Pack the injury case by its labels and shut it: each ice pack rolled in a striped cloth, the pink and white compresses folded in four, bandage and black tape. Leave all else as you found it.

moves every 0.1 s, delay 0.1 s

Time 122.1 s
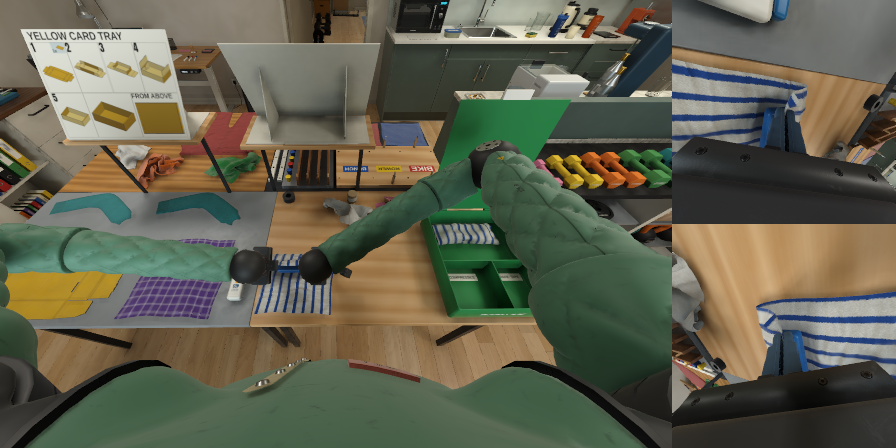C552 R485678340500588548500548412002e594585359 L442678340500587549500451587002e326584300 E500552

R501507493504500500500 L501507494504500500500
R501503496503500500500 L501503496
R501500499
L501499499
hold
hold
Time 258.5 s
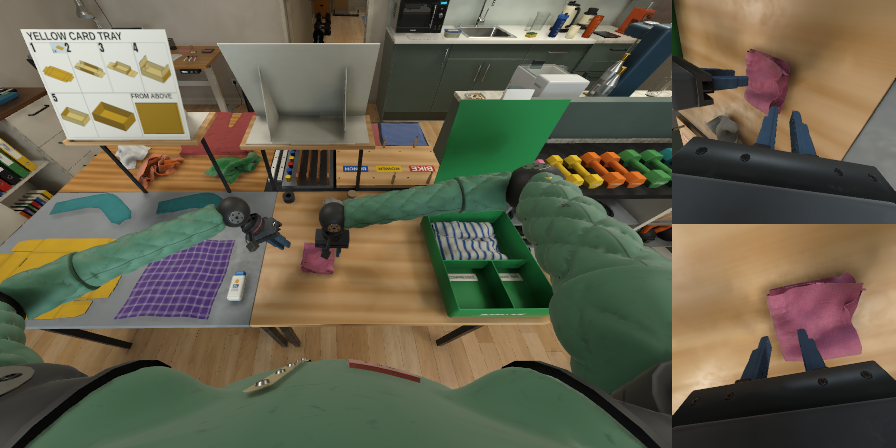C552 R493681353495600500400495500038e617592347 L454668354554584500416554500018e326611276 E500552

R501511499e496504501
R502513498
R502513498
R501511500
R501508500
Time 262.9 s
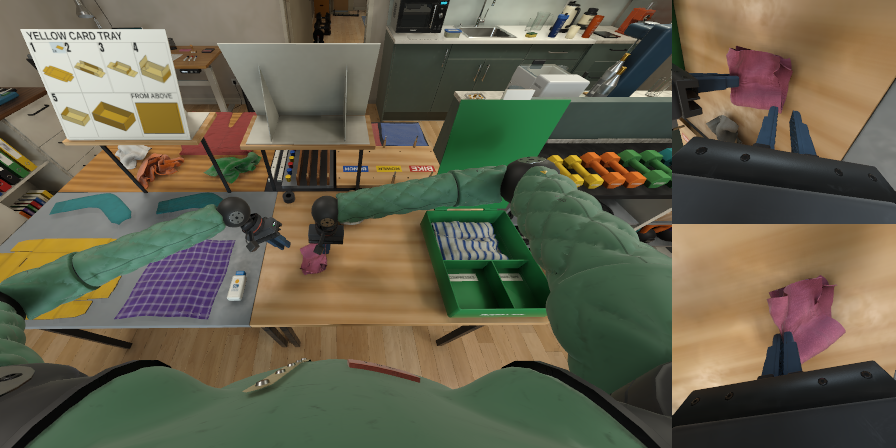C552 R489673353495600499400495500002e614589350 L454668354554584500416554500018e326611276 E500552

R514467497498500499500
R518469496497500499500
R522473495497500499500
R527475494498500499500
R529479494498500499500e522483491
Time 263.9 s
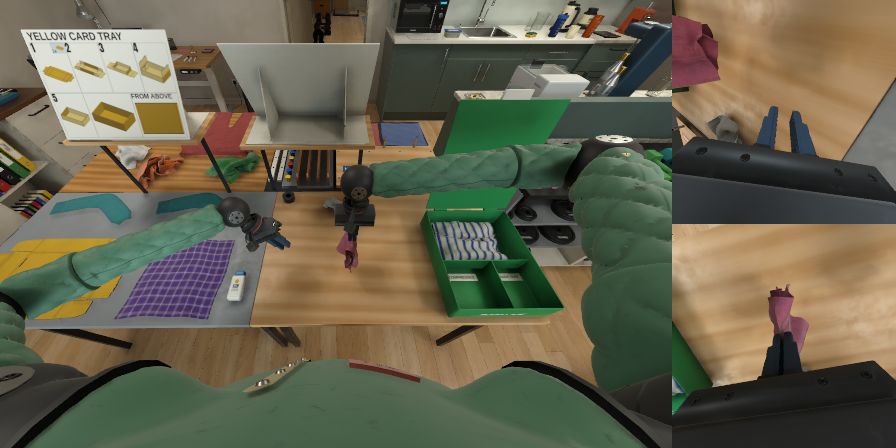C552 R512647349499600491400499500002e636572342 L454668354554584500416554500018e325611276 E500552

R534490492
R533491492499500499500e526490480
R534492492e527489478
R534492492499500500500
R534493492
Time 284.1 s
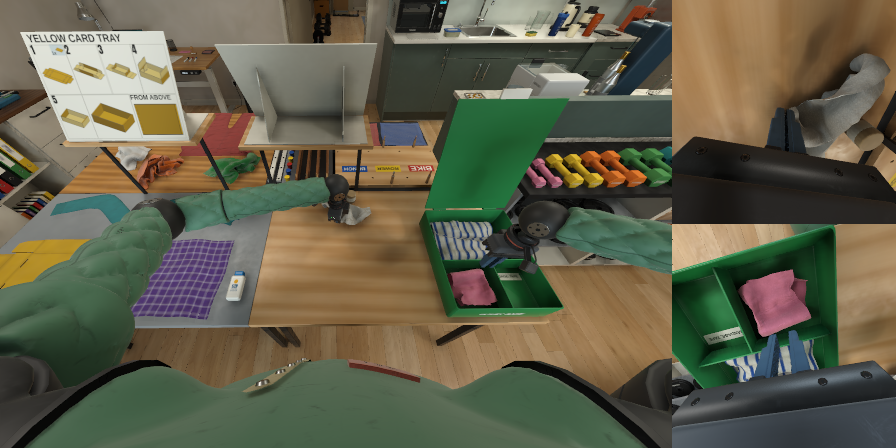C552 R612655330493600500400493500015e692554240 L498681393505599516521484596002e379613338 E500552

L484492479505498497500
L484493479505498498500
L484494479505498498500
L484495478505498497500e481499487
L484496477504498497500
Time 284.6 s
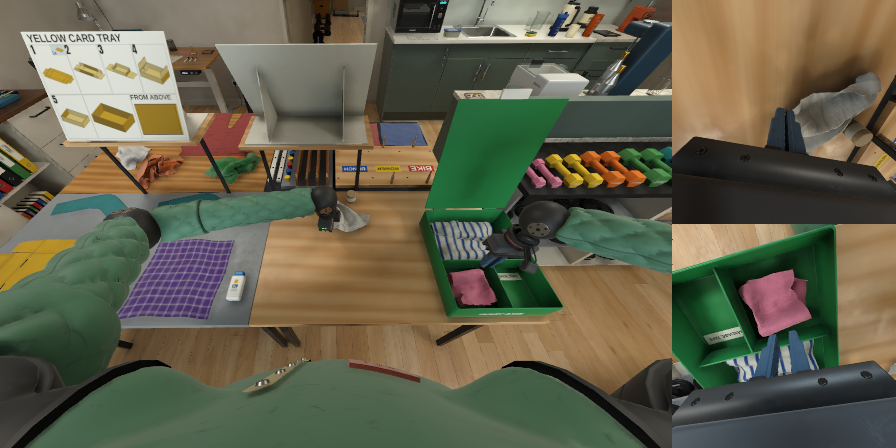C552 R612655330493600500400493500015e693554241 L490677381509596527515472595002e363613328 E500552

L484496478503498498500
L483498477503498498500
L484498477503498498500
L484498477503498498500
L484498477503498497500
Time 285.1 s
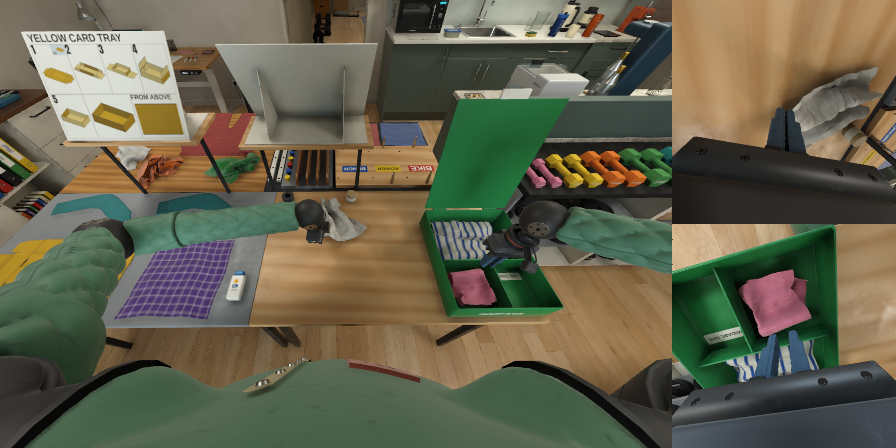C552 R612655330493600500400493500015e693554241 L483676371511594532511466594002e355613321 E500552

L484498477502498497500
L484498477502499498500
L484498477503499498500
L484499477503498498500
L486499480502498498500
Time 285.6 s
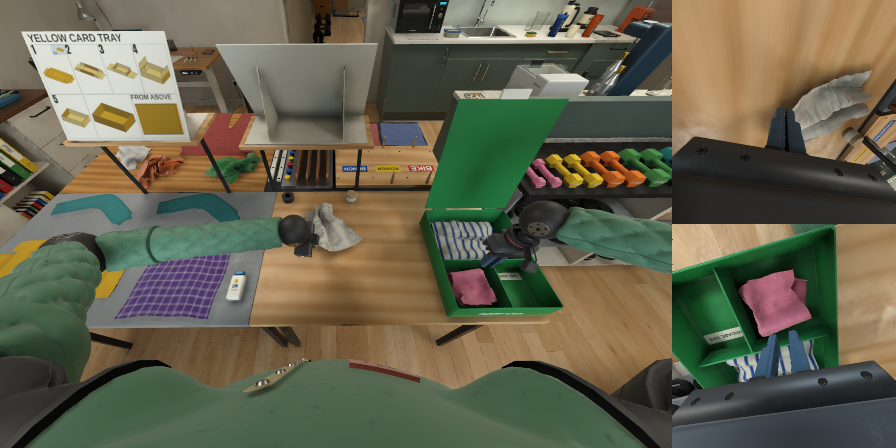C552 R612655330493600500400493500015e693554241 L475675359514592537507461592002e345613310 E500552

L488499482502499498500
L490499486502499499500
L493499490
L496499495
hold
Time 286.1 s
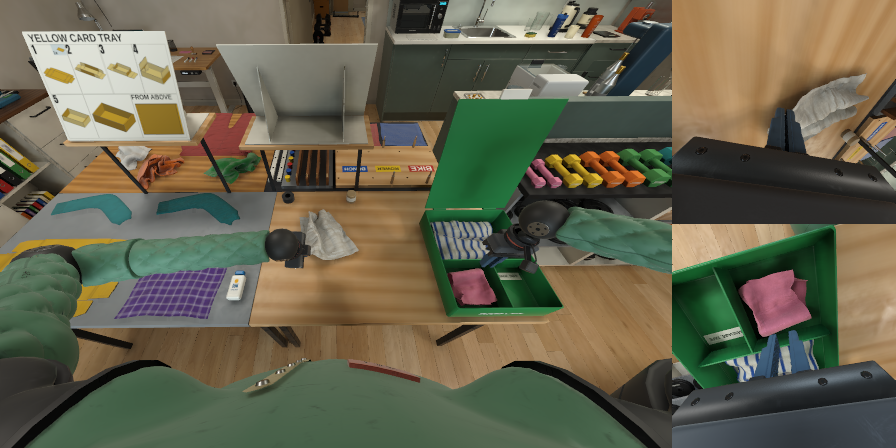C552 R613655331493600500400493500015e693554241 L469675351515590541504458591002e339613302 E500552

hold
hold
R492498501500496499514
R483498503500491499500
R474499506500487499500
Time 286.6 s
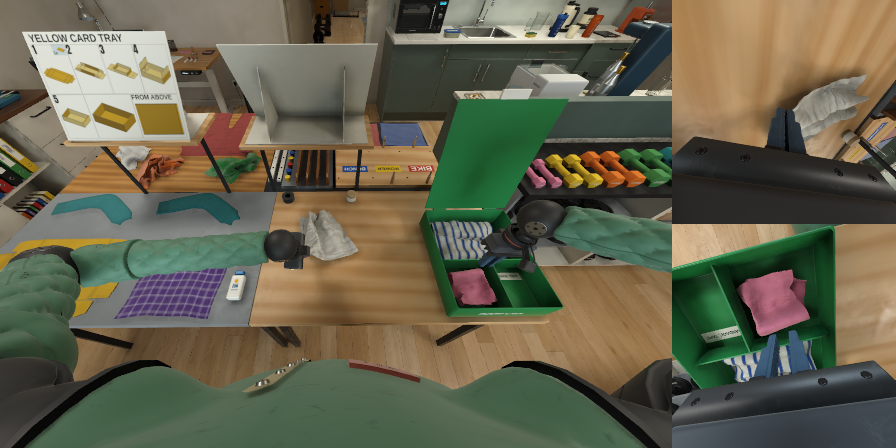C552 R610655331493600500400493496015e693554243 L469675351515590541504458591002e338613302 E500552

R470500508501484498500
R467500510501482498500
R466500509501481499500e492511542
R466500509501482499500e490511543
R467499509501482498500
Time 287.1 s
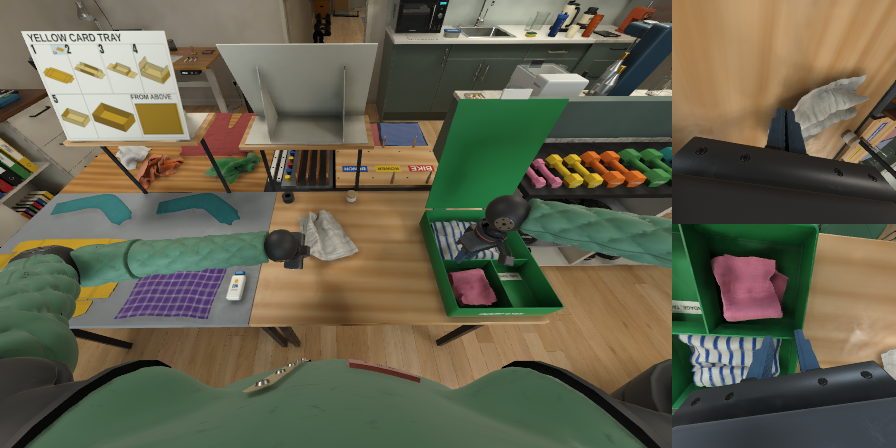C552 R595656336496600499406496466029e690560259 L469675351515590541504458591002e338613302 E500552

R467501509501482498500
R467501509501482499500
R467501509501482499500
R468501509501482498500
R468502510500482499500e481509543
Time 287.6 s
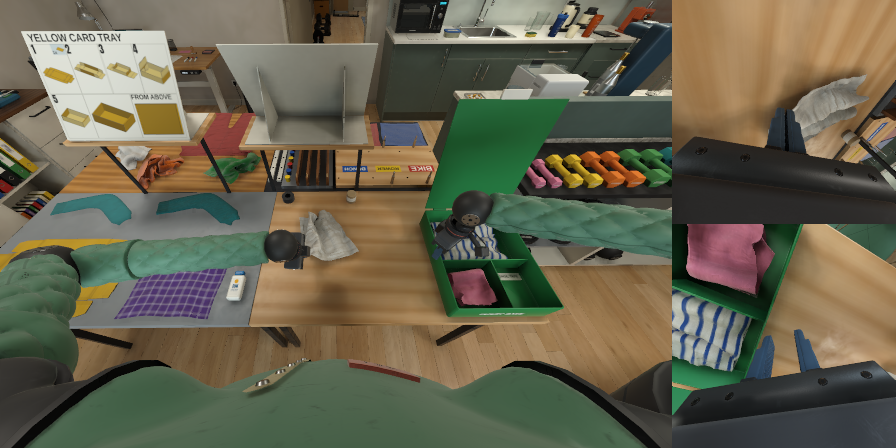C552 R578657341499600500422499437029e684567279 L469675351515590541504458591002e338613302 E500552

R467503510500482499500
R468504510501482500500
R468505509500482500500
R469506510500482500500
R468507510500481500500
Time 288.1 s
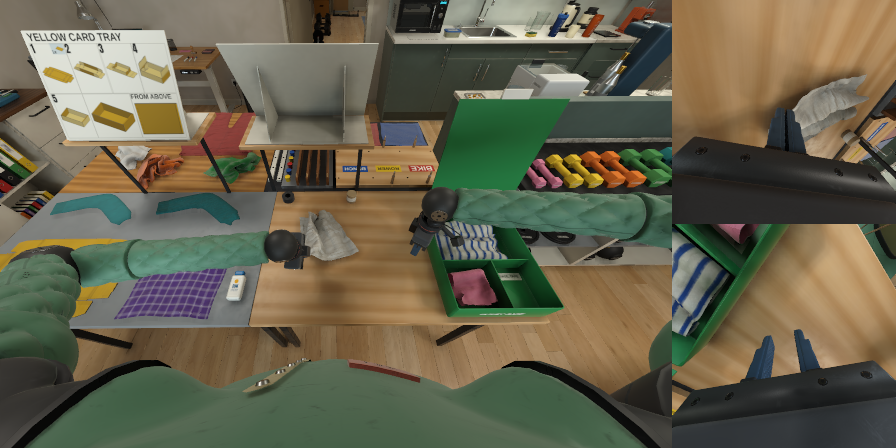C552 R561660347500600500447500415029e675572298 L469675350515590541504458591002e339613302 E500552

R468509510500482500500
R469510510500482500500
R469511510501482500500e473509533
R469511510501482500500e473507532
R469512510500482500500e471507532
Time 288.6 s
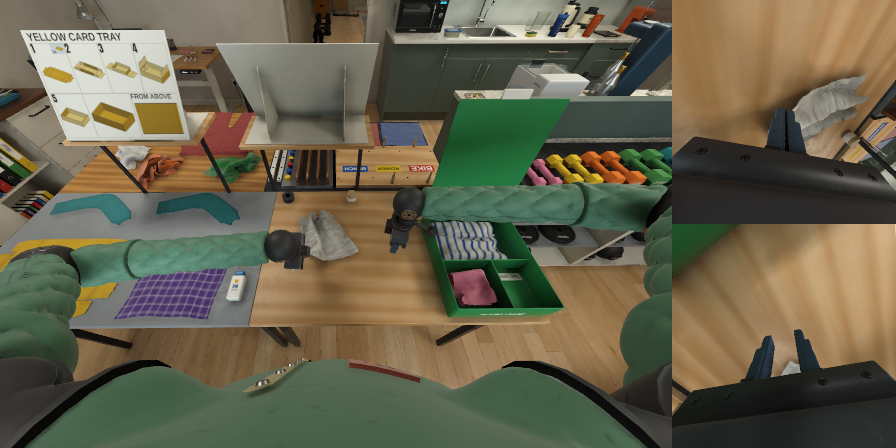C552 R545666352500600500479500402029e662577315 L469675350515590541504458591002e339613301 E500552

R470512510500482500500
R469513510501482501500
R470514509501482501500
R470516509501482500500
R470516509502482500500
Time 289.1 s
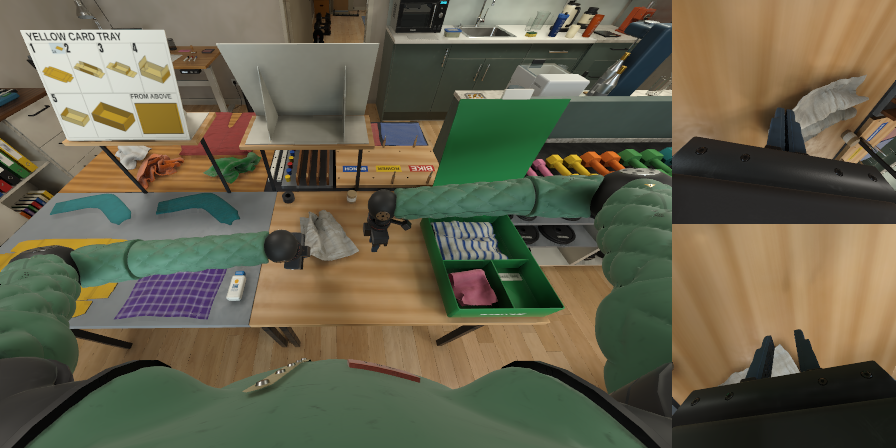C552 R529673358500600500512500401029e648581329 L470675350515590541504458591002e339613301 E500552

R473516508502484501500
R478515506502486501500
R483512504501489500500
R488508502501493500500e485503510
R494503500
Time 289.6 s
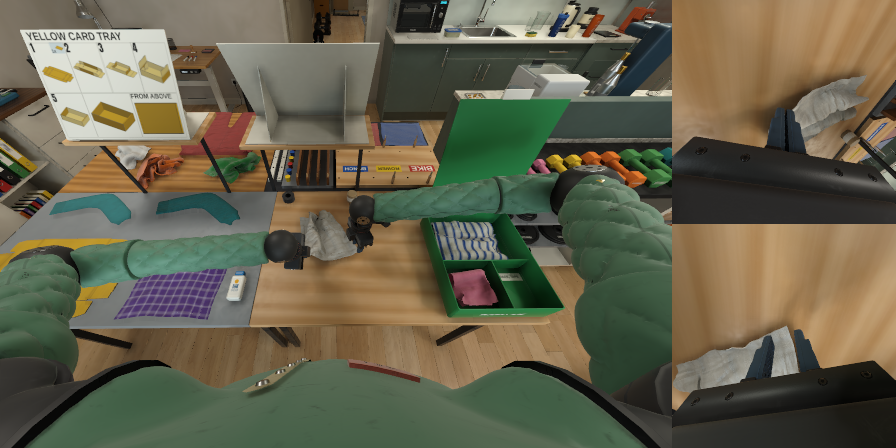C552 R517682362499600502537502407029e636586338 L470675350515590541504458591002e339613301 E500552

R499500500
hold
hold
hold
R501499499500499500500
R500502499
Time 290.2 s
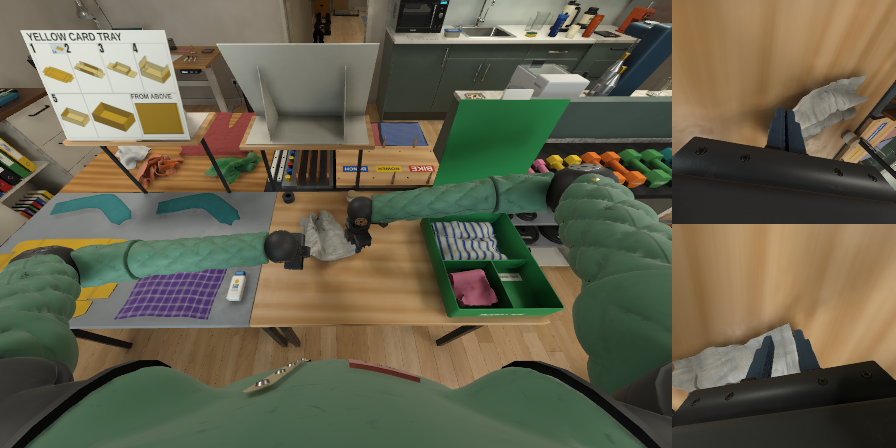C552 R516683362499600503538503407029e634586339 L470675350515590541504458591002e339613301 E500552

R499507498
R498512497
R498513498
R498511498
R499509498
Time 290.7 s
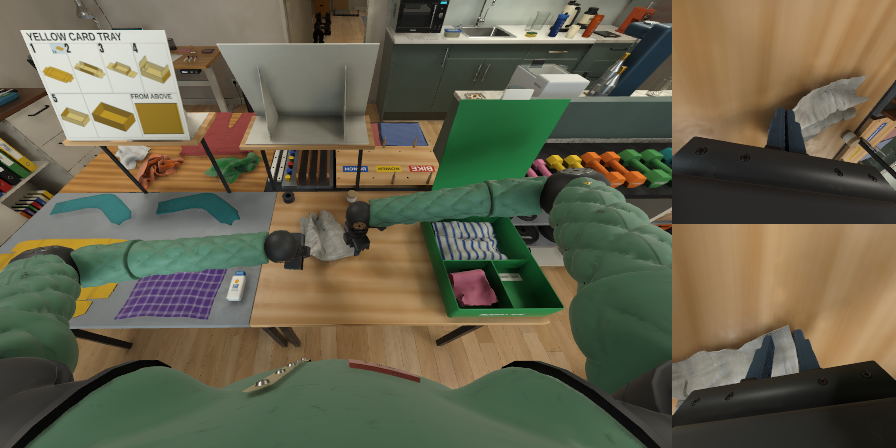C552 R515688362499600503539503408029e632589339 L470675350515590541504458591002e339613301 E500552

R499505499
R500502499
hold
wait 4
R502500499
hold
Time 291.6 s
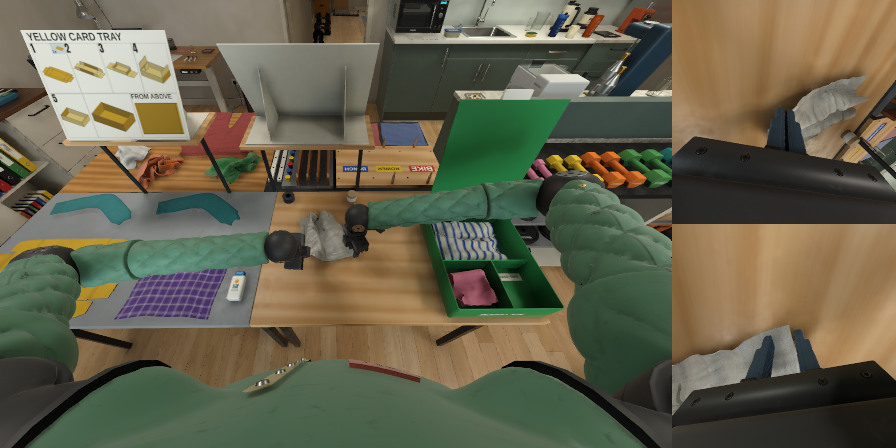C552 R515690361499600503539503408029e631591339 L470675350515590541504458591002e339613301 E500552

hold
hold
R500500501500500500490
R500500503
R500500502
hold
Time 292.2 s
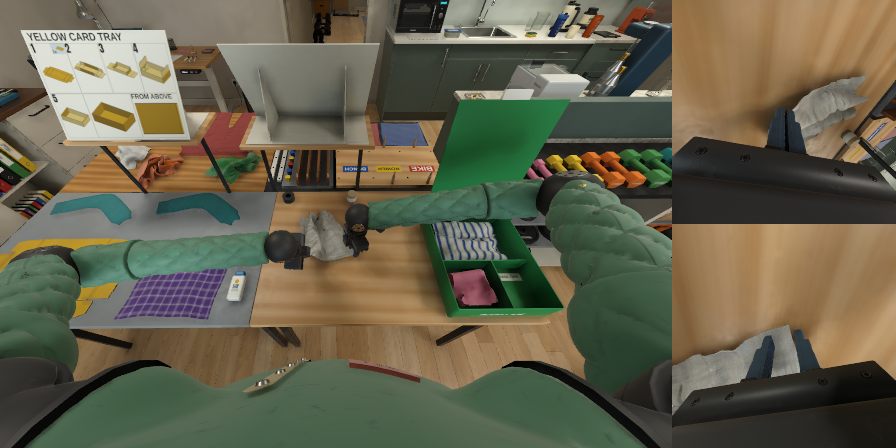C552 R515690362499600503539503408021e631591339 L470675350515590541504458591002e339613301 E500552

hold
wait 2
R499500501500500500490
R499500503
hold
R500500500
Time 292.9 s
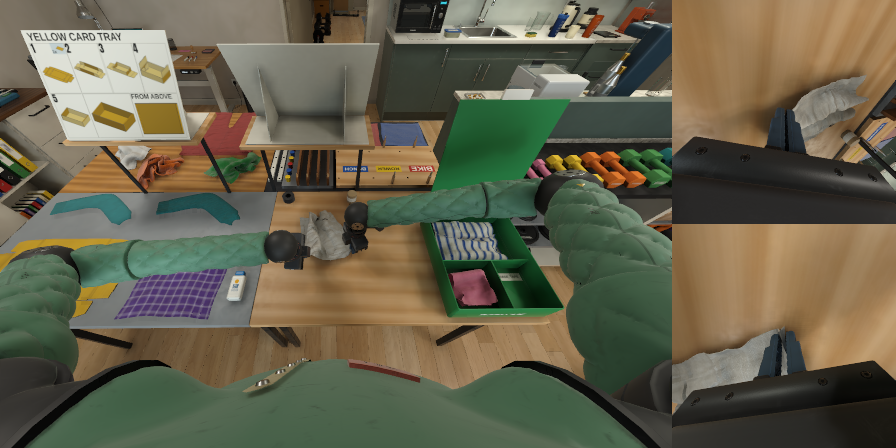C552 R514690364499600503539503408008e631591340 L470675350515590541504458591002e339613301 E500552

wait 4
R500500500500500500495
hold
R500500500
hold
R500500500
hold
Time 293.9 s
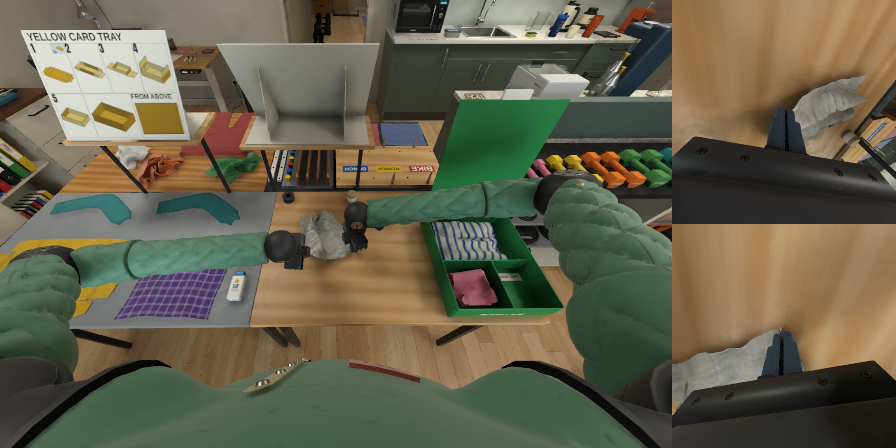C552 R514690364499600503539503408002e631591340 L470675350515590541504458591002e339613301 E500552

hold
hold
R502494498502503501500 L500495501
R504486497503505502500 L500492503499499500500
R506476497505507503500e512491495 L500487505498498500500
R508470498506509503500 L500484507498498500500e501490511
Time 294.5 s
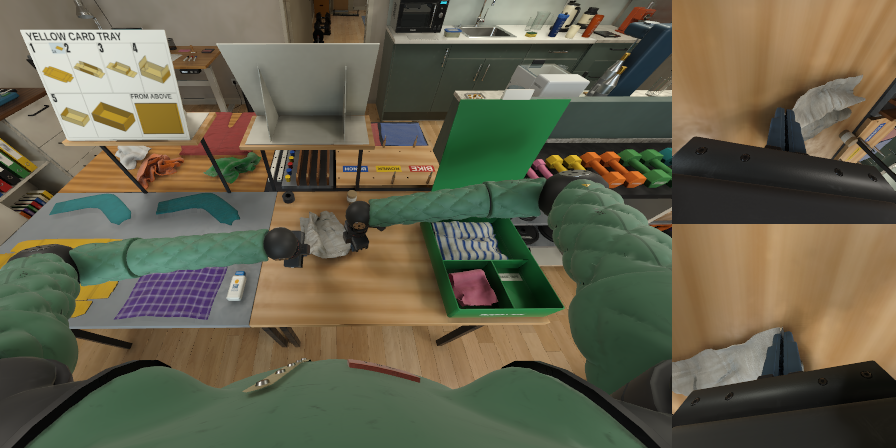C552 R515686363498600506534506406002e633590338 L469673351515591540503459591002e339612301 E500552

R508468498507509503500 L499482508497498500500
R507467499507509503500 L499480509497498500500
R506467500505508503500 L500479510497499500500
R506468502503507503500 L501478511497500500500
R506468503503506502500 L501478512496500500500
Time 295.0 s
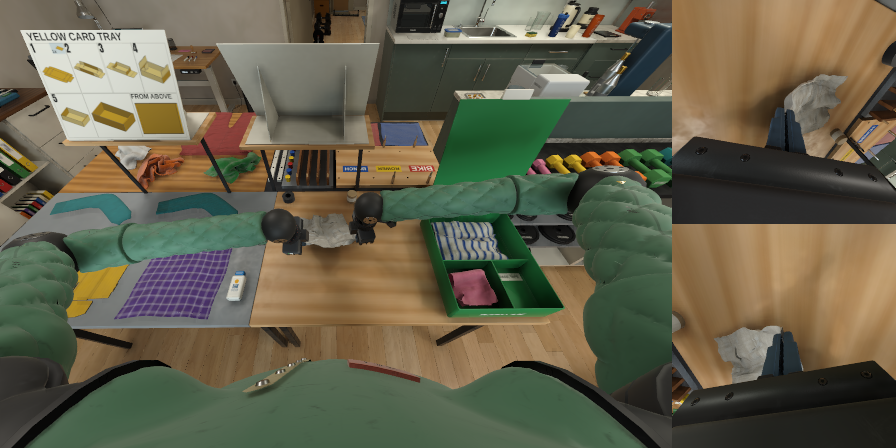C552 R518670364494598517518518403002e641584334 L469664356514592535500464593002e339607306 E500552

R505468503503506502500 L501476512496500500500
R504468504502506503500e508485498 L500475512496500500500
R504468504502506503500 L500474511496500500500
R504467505502505502500 L500473512497500500500
R502468505501504502500 L501473511497500500500
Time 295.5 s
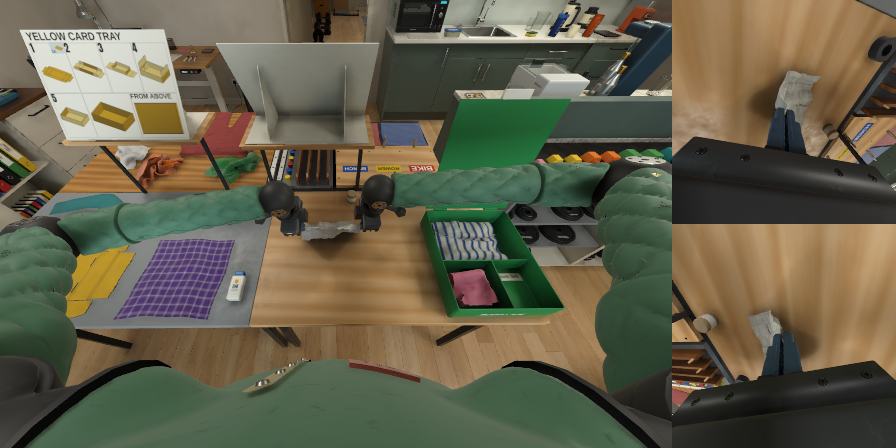C552 R521653366492597522506523403002e647577332 L469651363514595528500471596002e340601312 E500552

R501467505499503502500 L501471511496500500500
R501467505498502501500 L500471510495500500500
R501468505497502501500 L500470510496500500500
R501469506e499484504 L500471509496500501500e506485514
R501472506498501501500e498484504 L501473508496500500500
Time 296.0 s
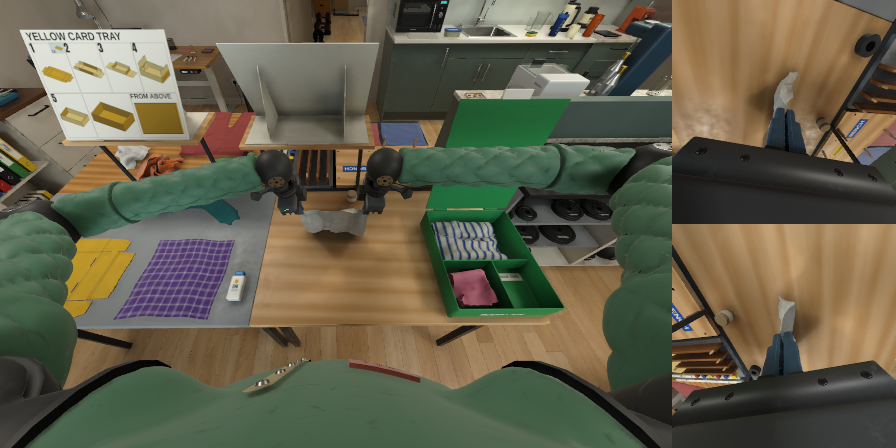C552 R521637369490597520501520402002e649569331 L469637369514597521501478598002e342594317 E500552

R501475505498501501500 L501475507497500500500
R501482503498501500500 L500482504498500500500
R500487502 L500486502
R499492501 L500493500499499500500
R500496500500500501500 L500497500
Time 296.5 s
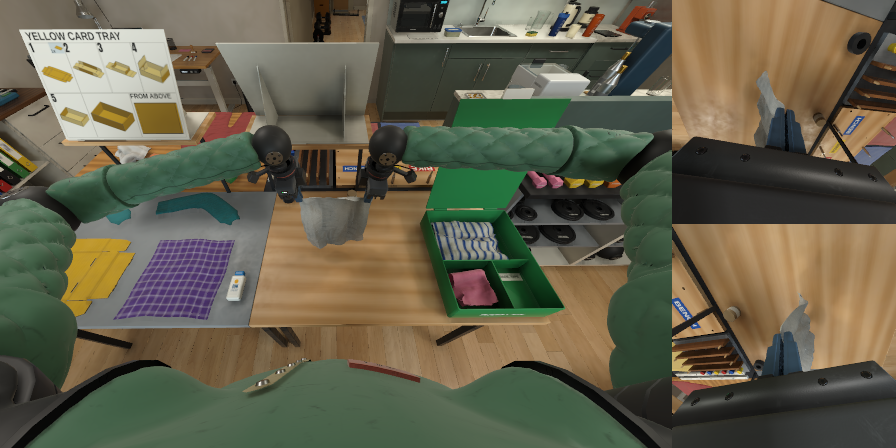C552 R522627372490598518500518402002e649563332 L469627372514597517501483598002e343588321 E500552

hold
hold
hold
hold
R499499498
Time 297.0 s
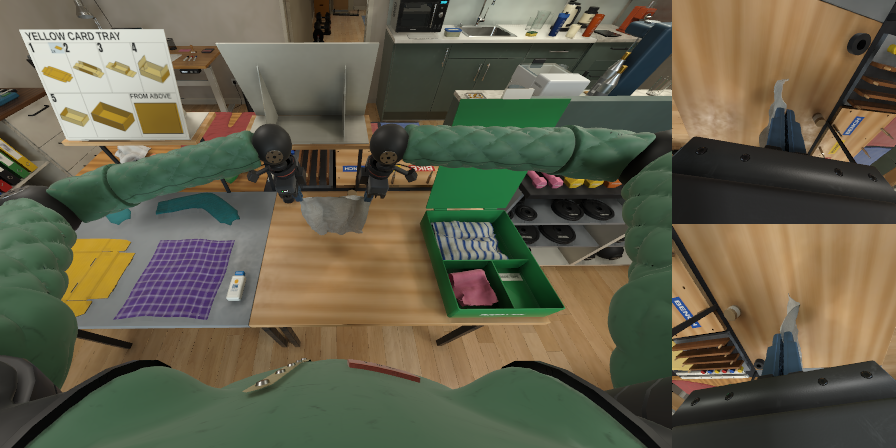C552 R522627372489598517500518402002e649563332 L469627372514598517500483599002e343588322 E500552

L501499498
hold
hold
hold
hold
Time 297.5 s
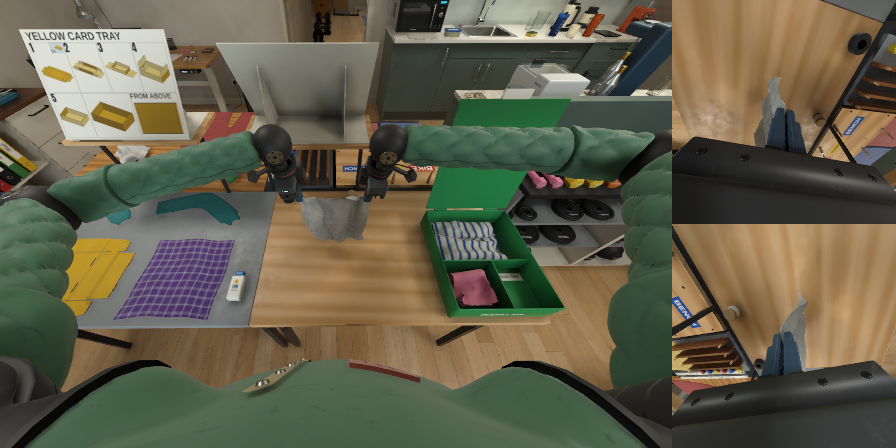C552 R521627372489598517500517402002e649563332 L469627372514598517500483599002e343588322 E500552

hold
hold
hold
hold
hold
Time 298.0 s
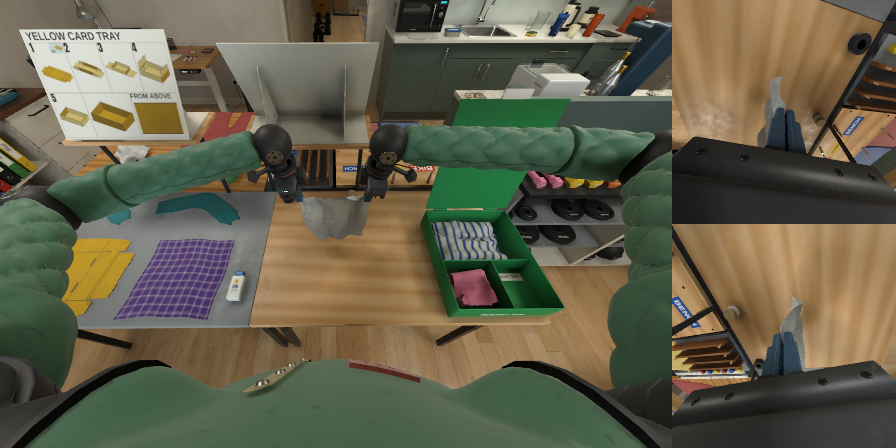C552 R521627372489598517500517402002e649563332 L469627372514598517500483599002e343588322 E500552

hold
hold
hold
hold
hold
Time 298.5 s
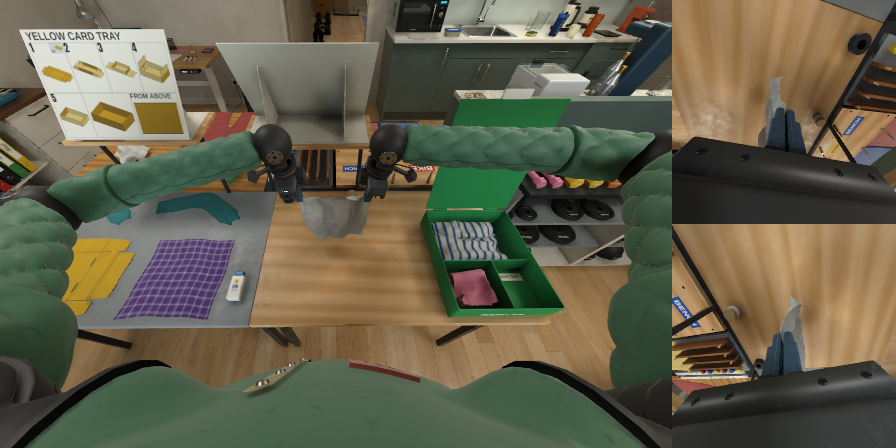C552 R521627372489598517500517402002e649563332 L469627372514598517500483599002e343588322 E500552

hold
hold
hold
hold
hold
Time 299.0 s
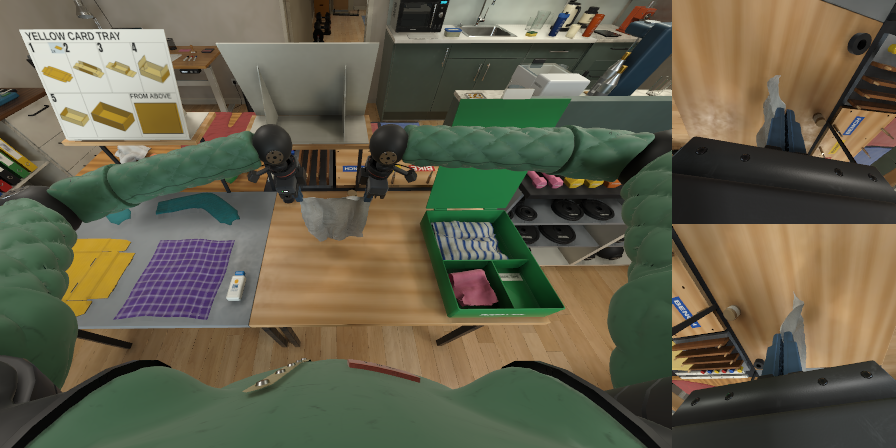C552 R521627372489598517500517402002e649563332 L469627372514598517500483599002e343588322 E500552

hold
hold
hold
hold
hold
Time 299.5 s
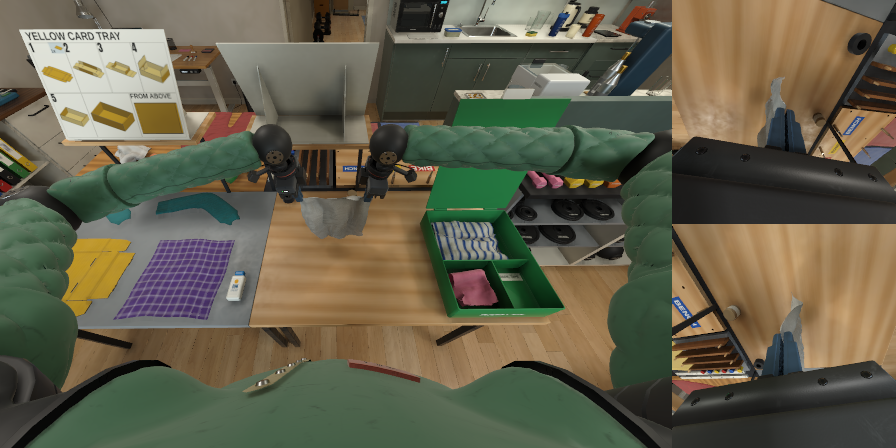C552 R521627372489598517500517402002e649563332 L469627372514598517500483599002e343588322 E500552

hold
hold
R500504499 L500504499501500500500
R500511498502500500500 L500511498502500500500
R501518497503500500500 L500517497503500500500
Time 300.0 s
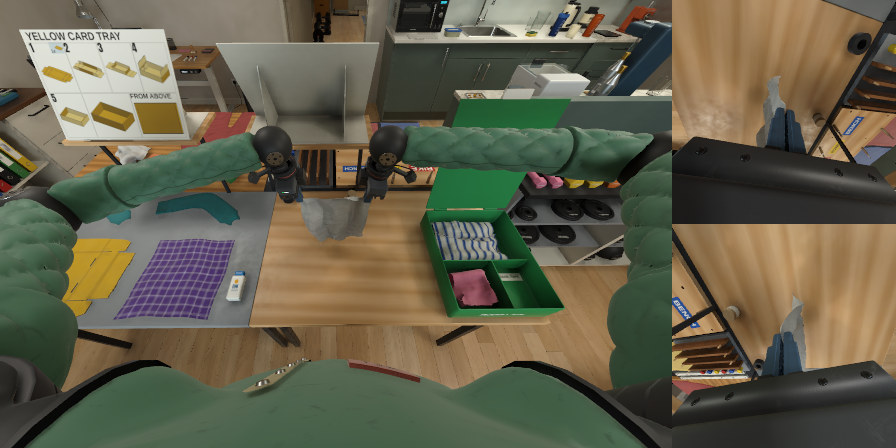C552 R521628372489598518500518402002e649563332 L469628372514597518500482598002e343588321 E500552

R501520494504500500500 L500520494504500500500
R501519489504500500500 L501519489504500500500
R500517483504500500500 L501517483504500500500
R500513479504500500500 L500513479504500500500
R499511477503500500500e500508498 L500511477503500500500
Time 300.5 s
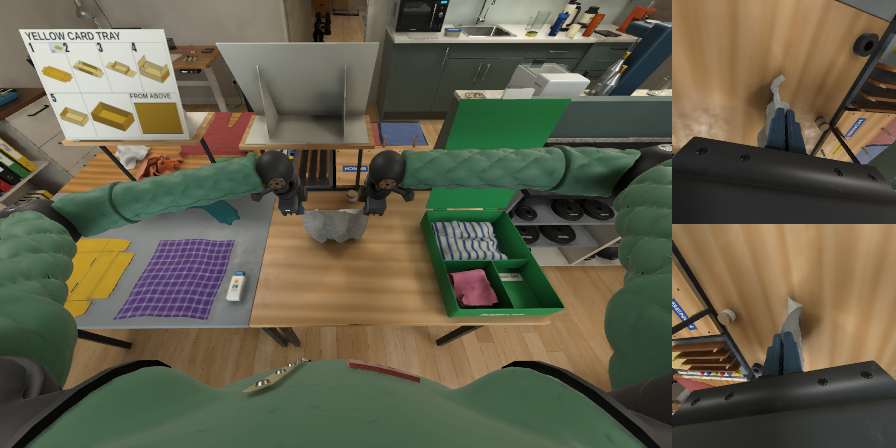C552 R522638367489596524500524403002e650569330 L469638367514596524500476597002e342594317 E500552

R499511476502500500500 L500511476
R500512477 L500512477
R500513477499500500500 L500513478499500500500
R500513477 L500513477
R500513478498500500500 L500513477498500500500
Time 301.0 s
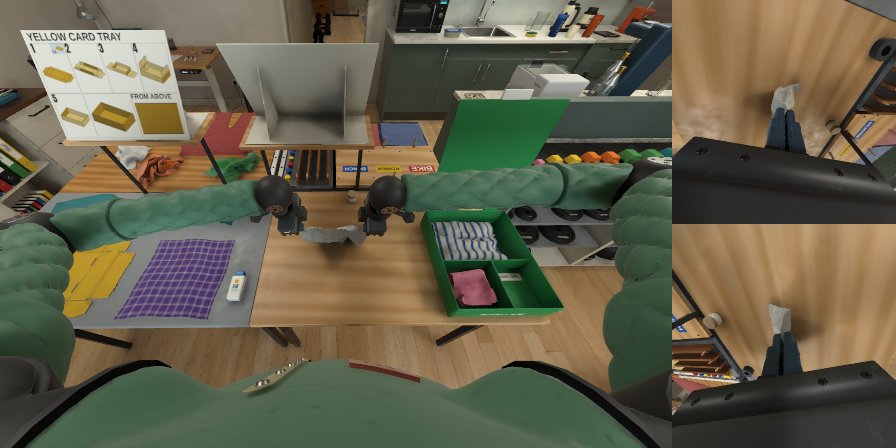C552 R521645355489596526500526403002e651575328 L469646356514596526500474597002e339598313 E500552

R500514477 L500513477498500500500e499505496
R500514478498500500500 L500514478498500500500
R500515478498500500500e497509499 L500515478497500500500
R500515478497501500500 L500516478497500500500
R500515479 L500515479498500500500
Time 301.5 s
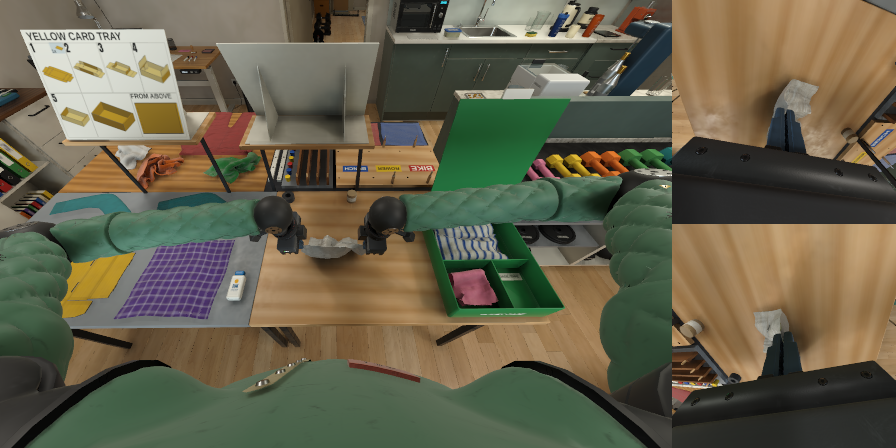C552 R521653344489597522500523403002e651580327 L469653344514597522500478598002e338601309 E500552

R500517479498500500500 L500517479498500500500
R500518479497500500500 L501517480497500500500
R500517481497500500500 L500517481
R500518481 L500518481498500500500
R500518481498500500500 L500518481497500500500
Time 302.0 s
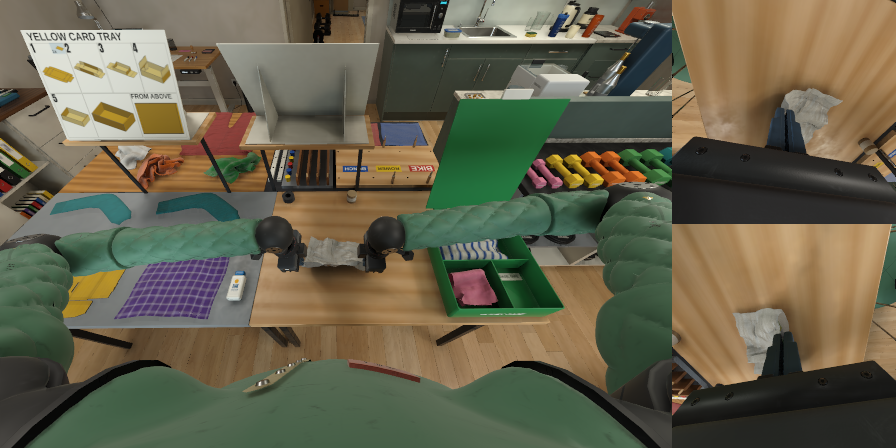C552 R521663334490598518500518402002e651587325 L469663334515597518500482598002e337606305 E500552

R501518481497500500500 L500518481
R501517484 L500517484498500501500
R500515487499500500500 L500515486498500501500
R500511490499500500500e497504501 L500511490
R500507493499500500500e498501501 L500507493499500500500
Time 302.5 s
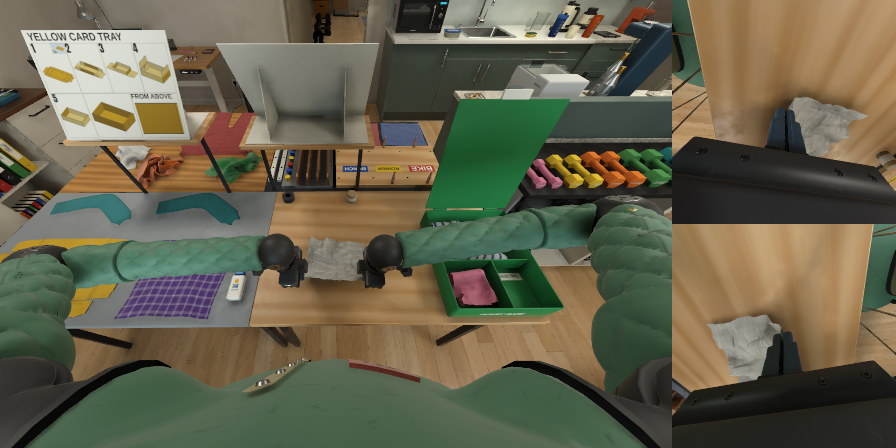C552 R521673326490598515500515401002e650594323 L469673326514598514500486599002e337612300 E500552

R500503496499500500500 L500503496
hold
hold
hold
R501496502499500500500 L501496502499500500500
R501493506497500500500 L501493506497500500500
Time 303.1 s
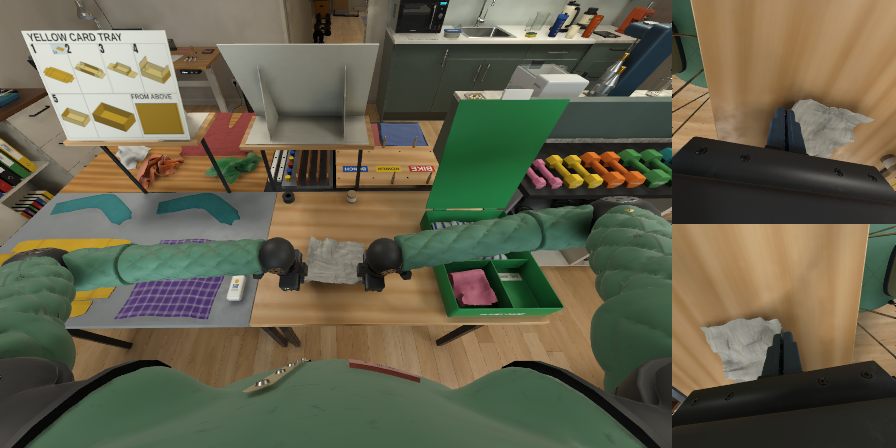C552 R522674325490599513500513401002e650594323 L469674326514598513500487599002e338612300 E500552

R500490510495500500500 L501490511495500500500
R500489512494500500500 L501489514494500500500
R500488515493500500500 L501488516493500500500
R501489515493500500500 L501489516493500500500
R501490514493500500500 L501490516493500500500
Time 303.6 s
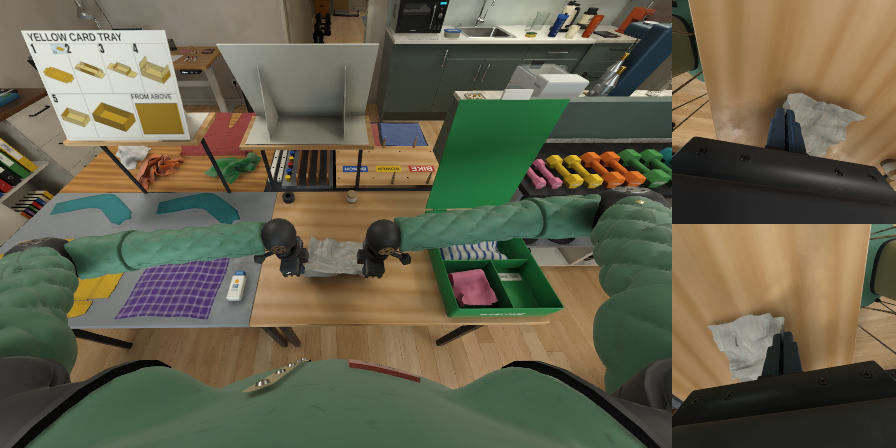C552 R522669332490599503500503400002e650590324 L469669332514599503500497600002e339609304 E500552

R501491514493500500500 L500490516493500500500
R500492516493500500500 L500492516493500500500
R500494517493500500500 L501494517493500500500
R501497517493500500500 L501498518493500500500
R501499517493500500500 L501500518492500500500e509497514
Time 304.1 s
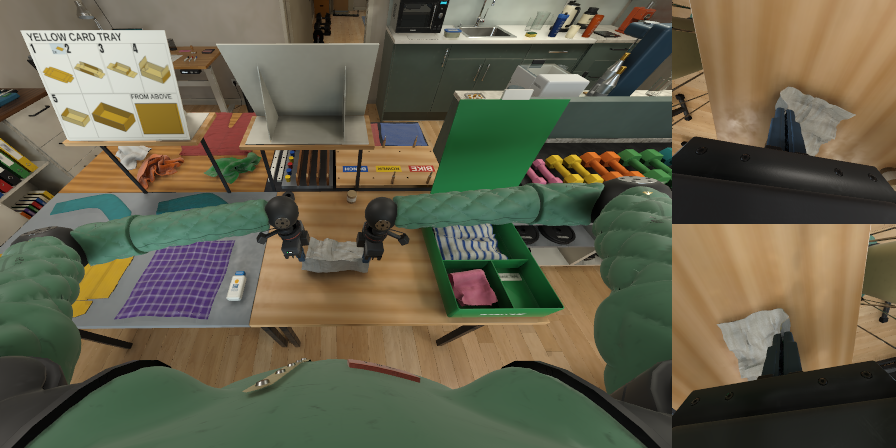C552 R522666340490599490500490400002e649585327 L470666342514598490500510599002e341606309 E500552

R501501517493500500500e493497508 L501501518493500500500
R500502517492500500500e492498509 L500501518493500500500
R500502516492500500500e491499509 L500502517493500500500
R500503516492500500500 L501502517492500500500
R501505516492500500500 L501504517492500500500
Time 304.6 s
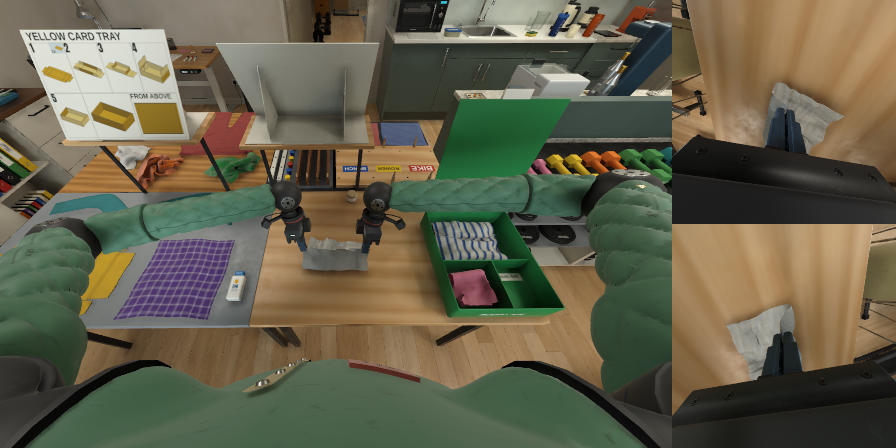C552 R522667350490597476500476403002e646583330 L470667351514596476501524597002e345605315 E500552

R501507514492500500500 L500507515492500500500
R500508514493500500500 L501509514492500500500
R500509514493500500500 L501509514492500500500
R501510513492501500500 L500510514492500501500
R500511512492501500500 L500511513493500501500
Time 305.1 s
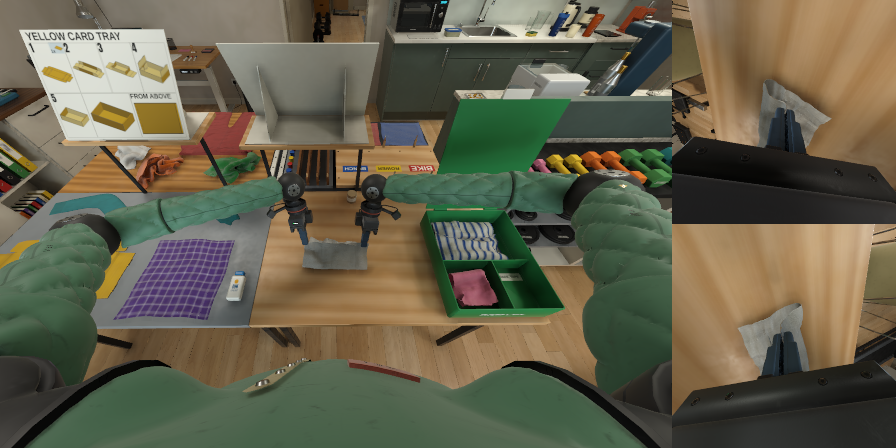C552 R522672358490592463500462407002e641586333 L470672360514591462501538592002e351608319 E500552

R500513511492500500500 L501512512493500500500
R501513510493500500500 L501513511493500500500
R501512509494500500500 L500512510493500500500
R500510507495500500500 L500511508494500500500
R500508504496500500500 L501508505496500500500
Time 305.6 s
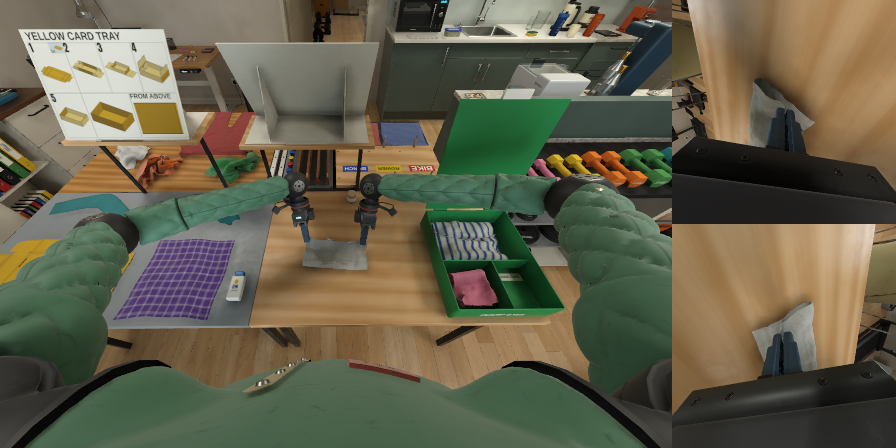C553 R522679363490586450500450413002e636591335 L470679366514585450501551586002e358611323 E500552

R500505502497500500500 L500505503
R500502500 L500501501499500500500
hold
hold
hold
R500503503498500500500 L501501504499500500500
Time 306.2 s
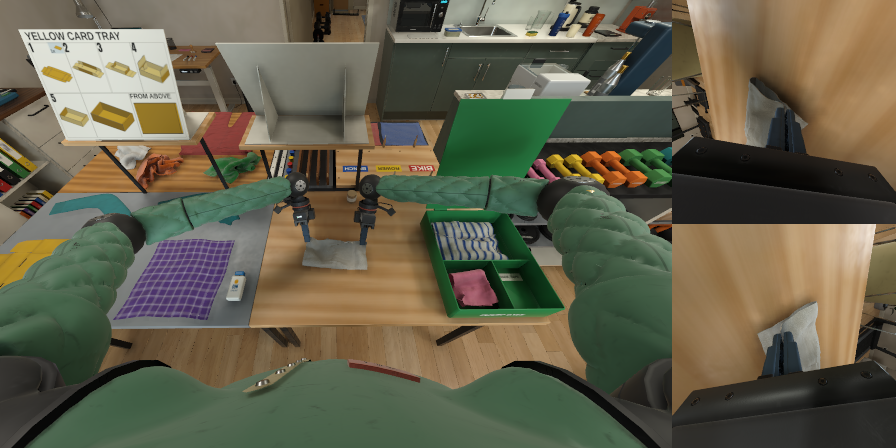C553 R522681365490584447500447415002e633593336 L470681368514584447501553585002e361613324 E500552

R500507506495500500500e486506507 L502503508498500500500
R500508505495500500500 L502503509497500500500
R500506504496500500500 L501501507
R500503501 L501500503
hold
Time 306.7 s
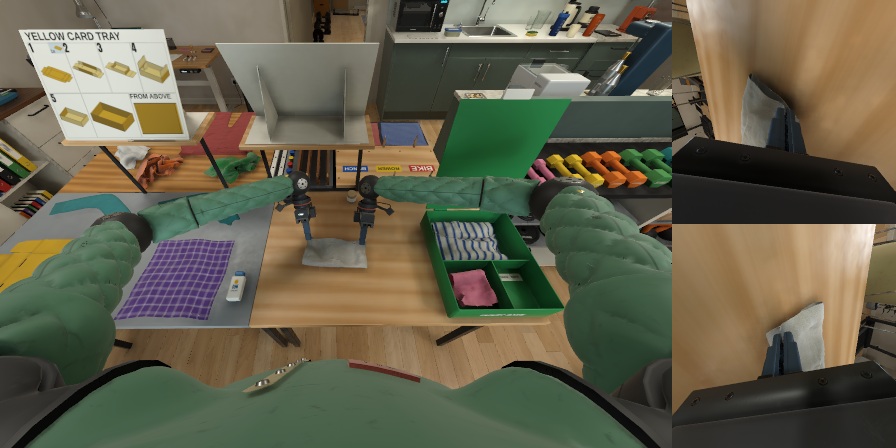C553 R522685367490581442500442419002e630595337 L471683371514582444501556583002e364614326 E500552

hold
L500498499
hold
hold
R500499500
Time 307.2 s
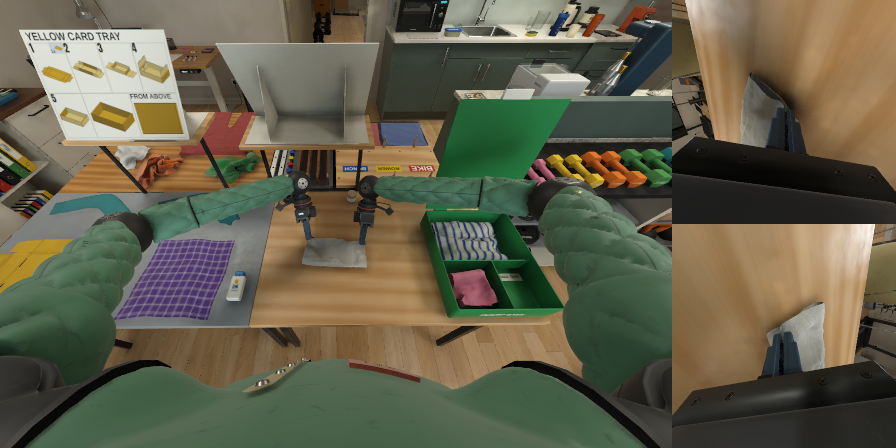C552 R522685367490581442500441419002e630595338 L471683372514582444501556583002e364614326 E500552

R500499500 L500498500
hold
hold
hold
R500499499500500500516 L500499499500500500516
hold
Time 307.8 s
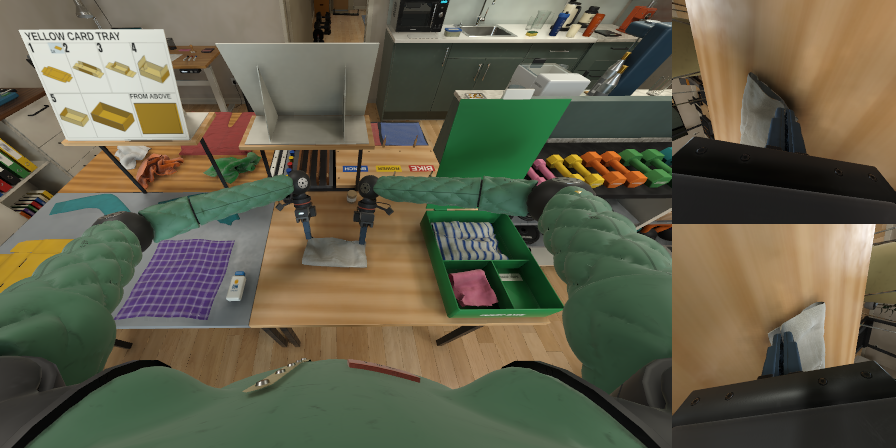C553 R522685367490581442500441419002e629595338 L471683372514582444501556583002e364614326 E500552

hold
hold
R501497500 L501497500
R501495503501500500500 L501495503501500500500
R500493506502500500500 L500493506502500500500
